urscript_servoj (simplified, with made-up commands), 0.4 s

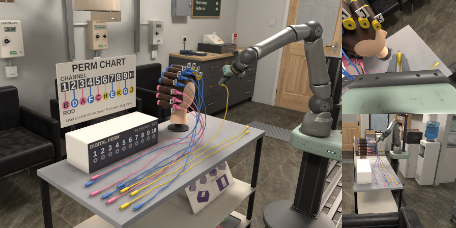R joints 53 13 22 103 -55 66 -67, 369 -408 1079, -23 -67 -70, -88 45 -14, 12. Torso joints 438. Base. Camera 1755 364 1429, -74 -59 -32, -63 77 4
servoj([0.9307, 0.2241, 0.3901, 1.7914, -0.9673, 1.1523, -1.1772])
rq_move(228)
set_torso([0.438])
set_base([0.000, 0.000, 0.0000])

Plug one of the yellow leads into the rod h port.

servoj([1.0239, 0.2308, 0.4733, 1.6462, -0.9339, 1.0011, -1.4842])
rq_move(255)
set_base([0.000, 0.000, -0.0005])
